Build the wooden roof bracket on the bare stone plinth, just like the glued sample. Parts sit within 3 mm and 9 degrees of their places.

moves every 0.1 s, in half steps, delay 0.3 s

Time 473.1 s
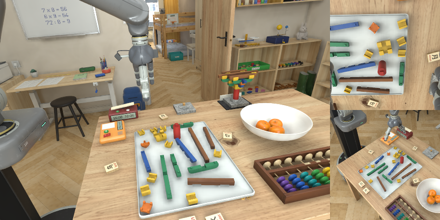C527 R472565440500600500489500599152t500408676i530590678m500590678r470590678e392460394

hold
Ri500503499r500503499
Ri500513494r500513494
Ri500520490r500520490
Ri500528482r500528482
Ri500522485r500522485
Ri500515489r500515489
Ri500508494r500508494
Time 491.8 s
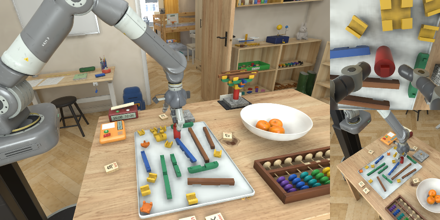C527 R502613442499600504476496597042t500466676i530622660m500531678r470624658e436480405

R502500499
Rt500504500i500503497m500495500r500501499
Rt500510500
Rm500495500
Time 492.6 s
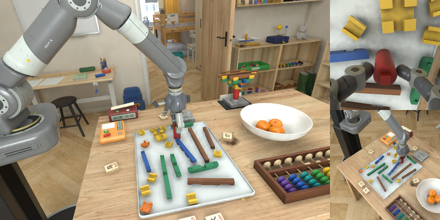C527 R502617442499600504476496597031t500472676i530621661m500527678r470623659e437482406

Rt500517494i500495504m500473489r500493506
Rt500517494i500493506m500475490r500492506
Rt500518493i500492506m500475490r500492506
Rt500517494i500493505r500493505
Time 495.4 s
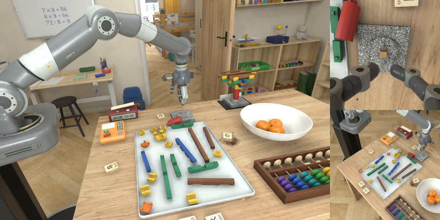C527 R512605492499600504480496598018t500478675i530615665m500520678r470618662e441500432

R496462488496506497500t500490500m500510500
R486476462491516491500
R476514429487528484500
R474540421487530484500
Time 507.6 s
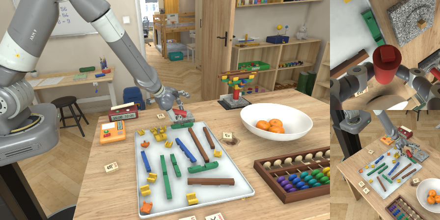C527 R508606458548579538521447582027t500474675i530605672m500525677r470594676e426471401

R508498536541530542500
R508498536539528543500
R508500536536528546500i500496502
R507502539533528548500
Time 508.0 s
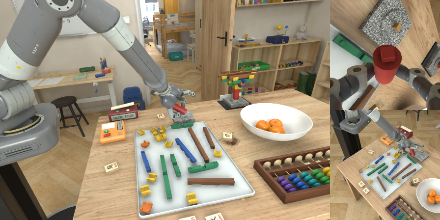C527 R509605466537578551552438559027t500474675i530601674m500525677r470594676e436479382

R507504542531528549500i500496502
R507504542529526550500
R507506542526524549500
R507508544522522550500
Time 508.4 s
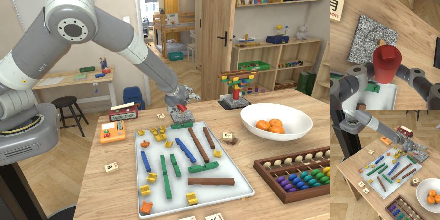C527 R510605475522574563582451529027t500474675i530597676m500525677r470594676e445493370

R507512542518520542500
R506516537514516535500
R503518526509510525500
R501522515504504512500
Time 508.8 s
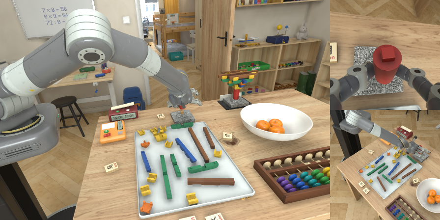C527 R512607485508567573598483505027t500474675i530595676m500525677r470594676e452507369

R499516507502502504500t500515495i500499500m500478492
R501506502t500510497i500498500m500485496r500499500
Rt500507498m500490497
hold
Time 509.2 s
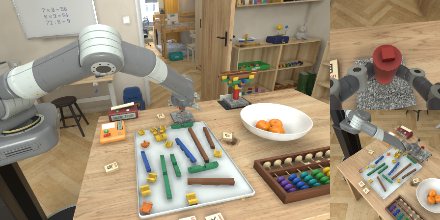C527 R512611490502564577600499499027t500474675i530595676m500525677r470594676e456515372

Rt500507498i500501500r500501500
R499504498
R498512496
R498514496502500499500
R499512498
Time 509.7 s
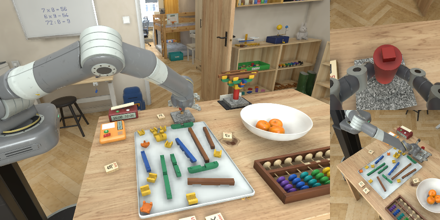C527 R512612490502564577600499498029t500474676i530593676m500526678r470594676e457515372

R500510500
R498508501
R498508501
R500508500
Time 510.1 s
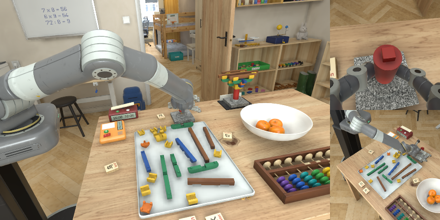C527 R512614489503563577600498498029t500474676i530594676m500526678r470595676e457518371

hold
hold
hold
hold
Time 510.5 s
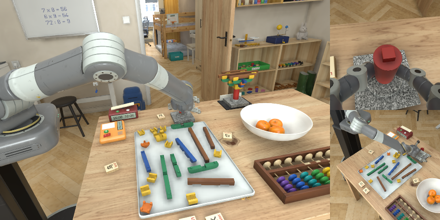C527 R512616489503563577600498498029t500474676i530594676m500526678r470595676e458519371

R499506498
R499510498500498500500t500505499m500492498
R500512500t500502499m500497499
R500512500t500499500m500501500
Rt500498500m500502500
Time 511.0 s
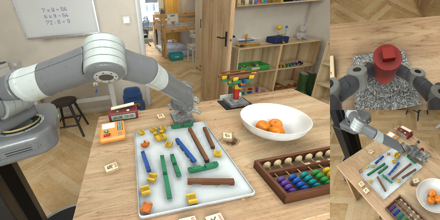C527 R512617489503563577600498498029t500474676i530594676m500526678r470595676e458520371

R500502500t500497500m500503500
Rt500497500m500503500
Rt500497500
Ri500514493m500501500r500514493
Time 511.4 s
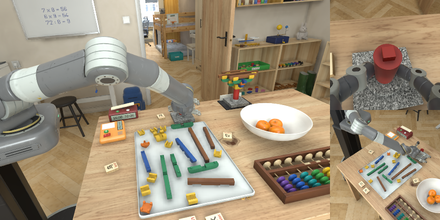C527 R512619489502563577600498499032t500472676i530594676m500527678r470595676e458522371

Rt500498500i500520489r500517491
R500496500i500524485r500521487
R500478500r500515489
R499454498i500511491r500513490
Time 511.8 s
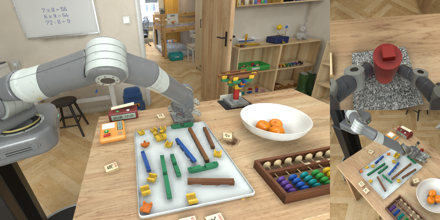C527 R512619489502563577600498499037t500469676i530597676m500530678r470597675e458522371

R499426498497500499500i500507494r500509493
R494406494495498498500e472426499
R475414466481494494500r500502498e457408491
R456440431465490489500t500496500m500504500e442392493
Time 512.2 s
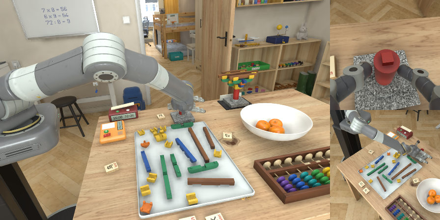C527 R512614489502563577600498499039t500468676i530620661m500530678r470619662e457518371

R442476413452484487500t500489500m500511500e436388516
R438510409446480488500t500490500m500510500r500501499e435394548
R438530410442478490500e440410571
R440536409442478490500
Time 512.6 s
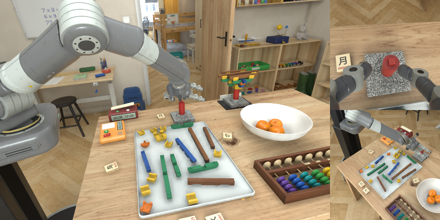C527 R507597481503574567600493503040t500467676i530624657m500530678r470624658e448497370

R444538412446480493500
R448540419451482497500
R457542432459484499500
R465542446470488500500
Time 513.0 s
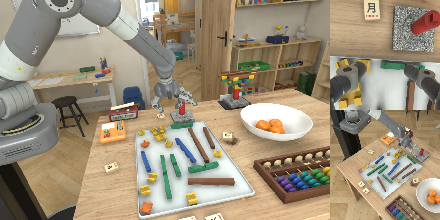C527 R493602460503594533597489522058t500458676i530624657m500540678r470624657e434477382

R478536467482494500500
R488530482489496501500
R496518493
hold
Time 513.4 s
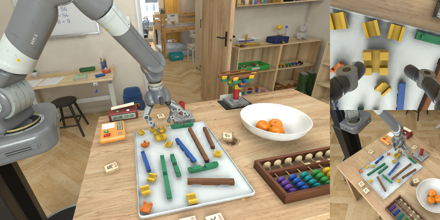C527 R483611444503600506594495535059t500458676i530624657m500540678r470625657e429472393

R498500501499500498500
hold
hold
R501516497
